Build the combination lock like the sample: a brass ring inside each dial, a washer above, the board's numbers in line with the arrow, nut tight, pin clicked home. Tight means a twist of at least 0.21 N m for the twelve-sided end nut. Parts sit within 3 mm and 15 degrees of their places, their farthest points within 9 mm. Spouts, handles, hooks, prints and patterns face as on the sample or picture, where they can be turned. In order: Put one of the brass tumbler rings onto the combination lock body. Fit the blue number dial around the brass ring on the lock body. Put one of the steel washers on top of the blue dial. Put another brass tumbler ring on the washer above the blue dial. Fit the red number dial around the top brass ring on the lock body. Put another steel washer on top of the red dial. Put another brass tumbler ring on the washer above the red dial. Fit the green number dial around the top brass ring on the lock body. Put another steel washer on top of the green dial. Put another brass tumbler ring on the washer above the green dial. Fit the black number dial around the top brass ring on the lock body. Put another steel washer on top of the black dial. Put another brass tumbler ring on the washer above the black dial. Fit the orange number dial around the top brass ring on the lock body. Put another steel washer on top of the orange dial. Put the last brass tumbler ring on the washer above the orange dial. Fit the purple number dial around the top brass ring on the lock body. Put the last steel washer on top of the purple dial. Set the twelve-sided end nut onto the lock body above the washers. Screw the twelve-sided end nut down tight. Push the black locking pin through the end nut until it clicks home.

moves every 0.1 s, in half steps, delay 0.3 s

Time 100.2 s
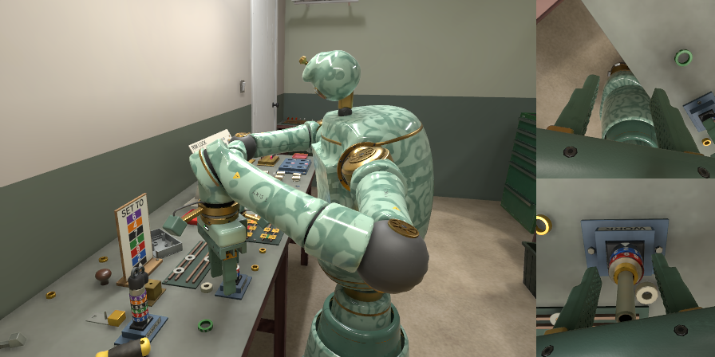C518 R481629449500600500500500400050e482563519 L484596383500600500450500587050e545561348

R498392524 L462564564
R494402558 L460570571
R491440600e480468595 L459572571
R487474629 L460574569
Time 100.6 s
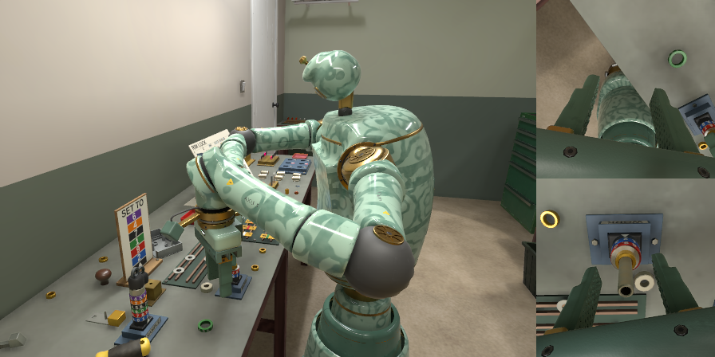C518 R481616450499600500500500400050e481553522 L480604390500600500450500587050e536567351

R487490640501500497500 L463580565
R487492642 L472580549
R487492642 L485574527e489554528
R487492640 L495554510e502540516
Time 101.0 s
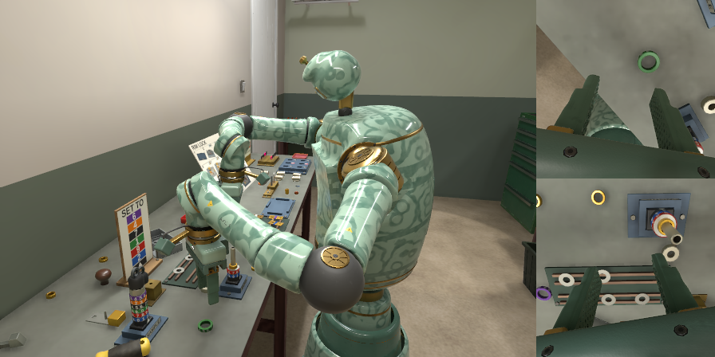C518 R479605470499600499500499400050e478549546 L471619405500600500450500587050e524579358

R487494640 L499526503
R487494642 L500506500
R487492642
R492492642
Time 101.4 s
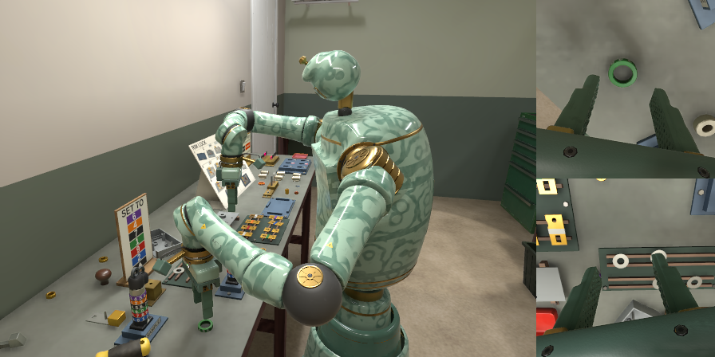C518 R476603502499600499500499400050e484547574 L468633410500600501450500587050e522587362

R498492642
R509492642
R523492639
R533494637
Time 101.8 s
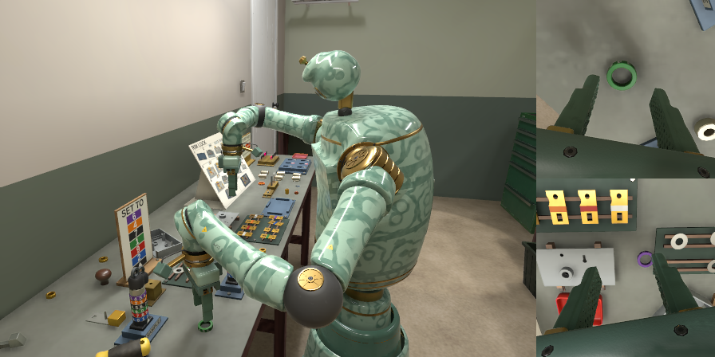C518 R474601531500600499500499400050e500546599 L468633410500600501450499587050e523587362

R535492638
R535492638
R535492638
R537494638
